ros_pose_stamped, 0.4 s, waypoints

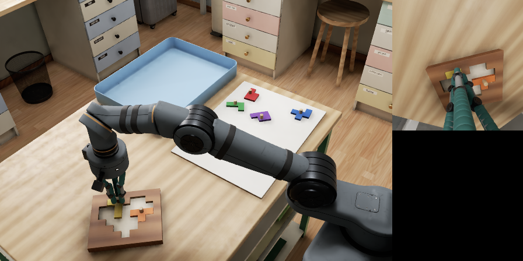R 672 262 39, 3 2 -100, -29 -96 -3, 10. Camera 24 652 957, 48 -55 -68, -78 -62 -5
pose: {position: {x: 0.6721, y: 0.2617, z: 0.0388}, orientation: {x: -0.989, y: 0.147, z: -0.011, w: 0.011}}
gripper: {position: 0.0104}

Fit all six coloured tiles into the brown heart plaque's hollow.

pose: {position: {x: 0.6719, y: 0.2616, z: 0.0373}, orientation: {x: -0.989, y: 0.147, z: -0.009, w: 0.012}}
gripper: {position: 0.0206}
